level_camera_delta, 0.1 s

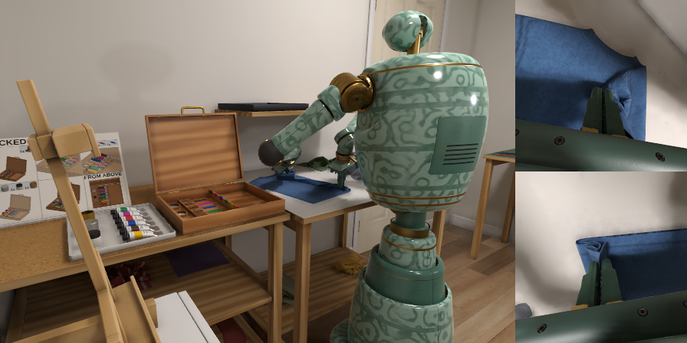R 356 364 1301, 3 96 27, -72 21 -66, 4. L 100 362 1478, -21 67 71, 70 -40 59, 2. Base. Camera 397, 0 23 97, 100 0 0

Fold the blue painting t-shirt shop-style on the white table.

R500502499500500500496 L499509499501500498498 B500500500
